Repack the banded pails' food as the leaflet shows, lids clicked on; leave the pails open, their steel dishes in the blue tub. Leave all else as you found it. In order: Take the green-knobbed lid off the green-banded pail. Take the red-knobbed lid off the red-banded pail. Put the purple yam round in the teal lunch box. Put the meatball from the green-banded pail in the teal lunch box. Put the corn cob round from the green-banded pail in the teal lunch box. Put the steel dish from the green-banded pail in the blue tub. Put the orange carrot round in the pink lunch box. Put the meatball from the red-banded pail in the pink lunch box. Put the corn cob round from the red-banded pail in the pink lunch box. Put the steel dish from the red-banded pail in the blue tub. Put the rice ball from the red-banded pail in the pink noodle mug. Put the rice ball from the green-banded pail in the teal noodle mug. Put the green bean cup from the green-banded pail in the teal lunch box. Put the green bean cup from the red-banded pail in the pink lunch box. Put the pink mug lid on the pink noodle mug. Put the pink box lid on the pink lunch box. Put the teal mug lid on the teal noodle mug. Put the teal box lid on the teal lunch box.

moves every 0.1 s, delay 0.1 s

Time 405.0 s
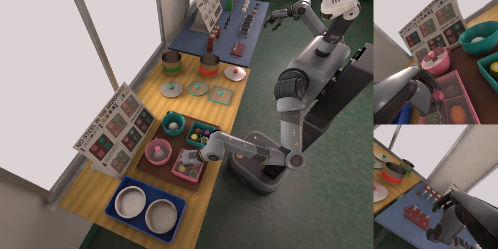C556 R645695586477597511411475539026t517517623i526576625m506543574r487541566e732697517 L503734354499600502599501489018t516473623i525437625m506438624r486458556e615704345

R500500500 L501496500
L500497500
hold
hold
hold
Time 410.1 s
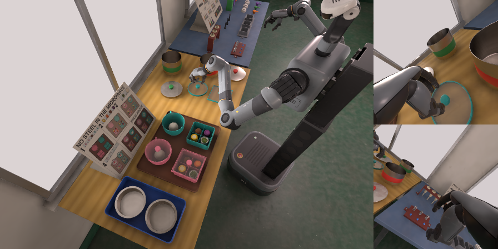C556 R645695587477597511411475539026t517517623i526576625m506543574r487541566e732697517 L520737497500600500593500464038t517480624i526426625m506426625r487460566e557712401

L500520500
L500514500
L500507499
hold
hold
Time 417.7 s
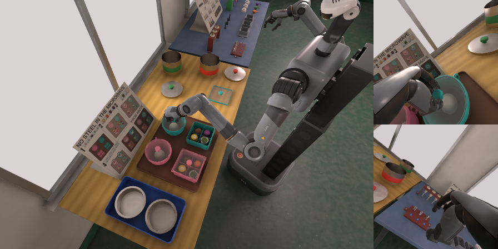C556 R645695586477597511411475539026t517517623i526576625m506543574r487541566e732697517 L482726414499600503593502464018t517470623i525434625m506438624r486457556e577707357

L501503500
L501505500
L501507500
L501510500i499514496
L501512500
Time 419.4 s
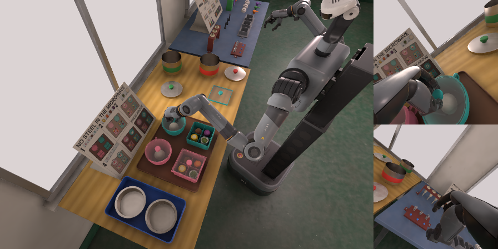C556 R645695586477597511411475539026t517517623i526576625m506543574r487541566e732697517 L482727414499600503593502464018t516470623i525434625m506438624r486457556e577707357

R500500500
hold
hold
hold
L500501500t501487496i499507498m500506497
L500502500t500499500i500501500m500501500
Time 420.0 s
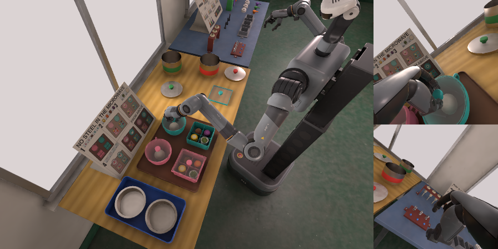C556 R645695586477597511411475539026t517517623i526576625m506543574r487541566e732697517 L482726414499600503593502464018t517470623i525434625m506438624r486457556e577707357

Lt500501500i500499500m500499500
Lt500501500i500498500m500498500
Lt500501500i500498500m500498500
L500497500t500502500i500497500m500497500
L502486502500501500500t501508500i501493500m500490500r500501503
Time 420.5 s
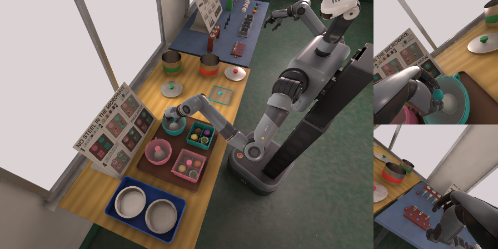C556 R645695586477597511411475539026t517517623i526576625m506543574r487541566e732697517 L482727414499600503593502464023t516473624i525431625m506435625r486457556e577707357

L505477507500503500500i501495500r500502506
L515481520500508500500m500494500r500502508
L525490533499513500500t500502500r500501506
L530496540499516500500r500501504
L532499543500517500500r500500503
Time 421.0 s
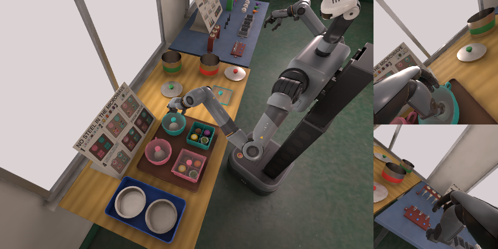C556 R645695586477597511411475539026t517517623i526576625m506543574r487541566e732697517 L490719424499600502587502451038t517481624i526426625m506426625r487459564e575705357

L532500543500517500500
L532500542500517500500
L533500542500517499500
L534500542500517499500
L535500541500516500500
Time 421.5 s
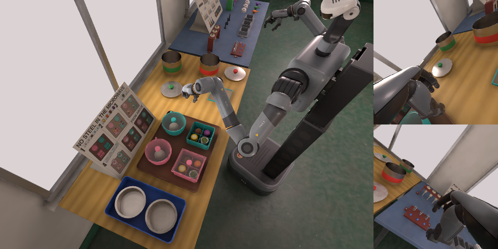C556 R645695586477597511411475539026t517517623i526576625m506543574r487541566e732697517 L508719448500600502566501425038t517481624i526426625m506426625r487459567e571706360

L537500539500516500500
L539500537500517500500
L541500535500516500500
L543500531500515500500
L546500527500515499500
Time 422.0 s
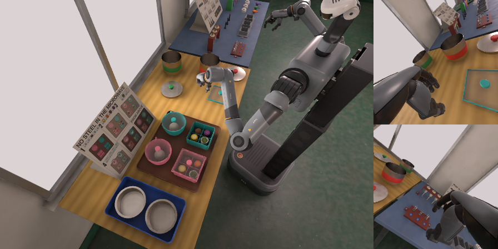C556 R645695586477597511411475539026t517517623i526576625m506543574r487541566e732697517 L530719469500600501540501409038t517481624i526426625m506426625r487459567e564706367

L548501524500514499500
L547505520500513500500
L539515516500510500500
L528524512501507500500
L515526506501504499500
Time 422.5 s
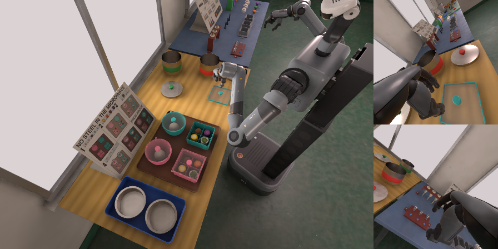C556 R645695586477597511411475539026t517517623i526576625m506543574r487541566e732697517 L554724480500600500518500402038t517481624i526426625m506426625r487459567e562708374

L506524501500502499500
L502516500
L500508500
hold
hold
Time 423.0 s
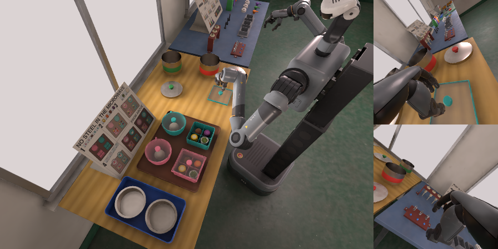C556 R645695586477597511411475539026t517517623i526576625m506543574r487541566e732697517 L556733481500600500515500401038t517481624i526426625m506426625r487459567e566710372

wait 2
L501510500
L502521499
L502524499500500501500
L501523499
L500518500
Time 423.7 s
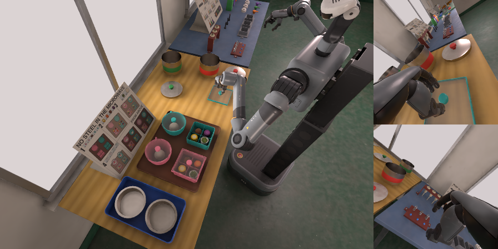C556 R645695586477597511411475539026t517517623i526576625m506543574r487541566e732697517 L557738481500600500515500401038t517481624i526426625m506426625r487459567e569711371

L500513500
L500507500
hold
hold
Lt500497500i500505500m500503500
L500500500t500495500i499507500m500505500
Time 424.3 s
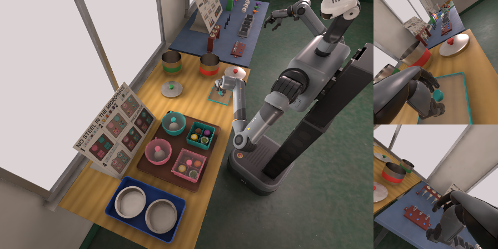C556 R645695586477597511411475539026t517517623i526576625m506543574r487541566e732697517 L557746481500600500515500401038t517481624i526426625m506426625r487459567e571712370

Lt500495500m500506500
Lt500495500i499507500m500506500
Lt500496500i499507500m500506500
Lt500496500i499507500m500506500
Lt500501500i500502499m500506500
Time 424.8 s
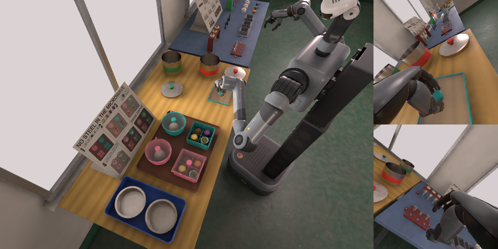C556 R645695586477597511411475539026t517517623i526576625m506543574r487541566e732697517 L557746481500600500515500401025t517475624i525434625m506433625r487459567e571712370

Lm500506500
Lt500497500i500505499m500501500
Lt501487497i499508498m500503498r500500499
Lt502480495i499511498m500506497r500500497
Lt502480494i499510497m500507496
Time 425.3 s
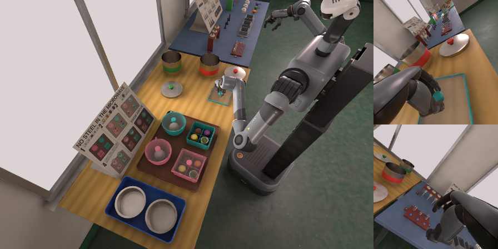C556 R645695586477597511411475539026t517517623i526576625m506543574r487541566e732697517 L557746481500600500515500401020t517475624i525438625m506439625r487459567e571712370

Lt502480495i499511497r500500497
Li499512496r500500497
Lt502480494m500507497r500500497
Lm500508497r500500497
Lt503479494r500500497
